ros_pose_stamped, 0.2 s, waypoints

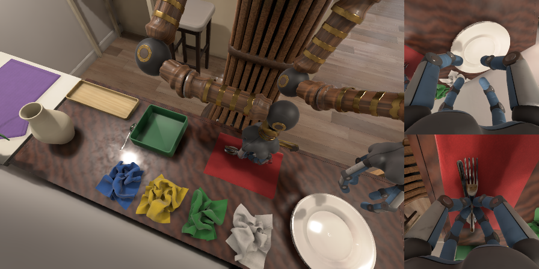R 477 79 43, 0 -8 -100, 75 -66 5, 13, tips 0 -16 179, 16 0 178, 1 17 178, -15 -1 178. L 543 400 187, 37 0 -93, -14 99 -6, 60, tips 0 40 179, 39 0 179, 0 -39 179, -40 0 179. Base. Camera 817 0 745, -44 -15 -88, -36 93 2
right_pose: {position: {x: 0.4766, y: 0.0793, z: 0.0430}, orientation: {x: 0.912, y: 0.408, z: -0.016, w: 0.037}}
right_gripper: {position: 0.0125}
right_thumb: {thumb_x: 0.0000, thumb_y: -0.0156, thumb_z: 0.1786}
right_index: {index_x: 0.0162, index_y: 0.0000, index_z: 0.1784}
right_middle: {middle_x: 0.0009, middle_y: 0.0166, middle_z: 0.1783}
right_ring: {ring_x: -0.0148, ring_y: -0.0008, ring_z: 0.1785}
left_pose: {position: {x: 0.5427, y: 0.3996, z: 0.1870}, orientation: {x: -0.076, y: 0.979, z: -0.016, w: 0.189}}
left_gripper: {position: 0.0599}
left_thumb: {thumb_x: 0.0000, thumb_y: 0.0402, thumb_z: 0.1787}
left_index: {index_x: 0.0393, index_y: 0.0000, index_z: 0.1785}
left_middle: {middle_x: 0.0000, middle_y: -0.0393, middle_z: 0.1785}
left_ring: {ring_x: -0.0397, ring_y: 0.0000, ring_z: 0.1790}
base: {forward: 0.0000, left: 0.0000, turn_left: 0.000}

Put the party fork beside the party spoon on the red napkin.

right_pose: {position: {x: 0.4757, y: 0.0786, z: 0.0393}, orientation: {x: 0.912, y: 0.408, z: -0.016, w: 0.037}}
right_gripper: {position: 0.0000}
right_thumb: {thumb_x: 0.0000, thumb_y: -0.0137, thumb_z: 0.1774}
right_index: {index_x: 0.0130, index_y: -0.0025, index_z: 0.1766}
right_middle: {middle_x: -0.0021, middle_y: 0.0133, middle_z: 0.1766}
right_ring: {ring_x: -0.0101, ring_y: 0.0019, ring_z: 0.1759}
left_pose: {position: {x: 0.5427, y: 0.3995, z: 0.1870}, orientation: {x: -0.076, y: 0.979, z: -0.016, w: 0.189}}
left_gripper: {position: 0.0601}
left_thumb: {thumb_x: 0.0000, thumb_y: 0.0404, thumb_z: 0.1783}
left_index: {index_x: 0.0397, index_y: 0.0000, index_z: 0.1786}
left_middle: {middle_x: 0.0000, middle_y: -0.0397, middle_z: 0.1787}
left_ring: {ring_x: -0.0397, ring_y: 0.0000, ring_z: 0.1785}
base: {forward: 0.0000, left: 0.0001, turn_left: 0.000}
